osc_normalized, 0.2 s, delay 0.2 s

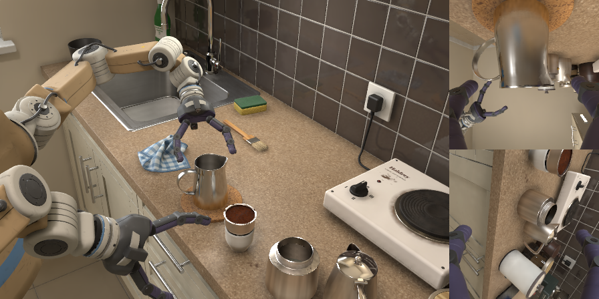R 436 43 151, 59 50 -63, 32 57 76, 124, tips 0 -71 146, 0 70 147. L 382 411 119, 41 -76 -50, 88 47 0, 111, tips 0 64 146, 0 -63 147. Camera 604 -466 699, -17 83 -53, 98 20 1

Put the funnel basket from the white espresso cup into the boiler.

[0.005, 0.001, -0.001, 0.000, 0.000, 0.000, -0.96, 0.000, 0.000, 0.000, 0.000, 0.000, 0.000, 0.000, 0.000, 0.000, 0.000, 0.000, 0.000, -0.79, 0.000, 0.000, 0.000, 0.000, 0.000, 0.000]
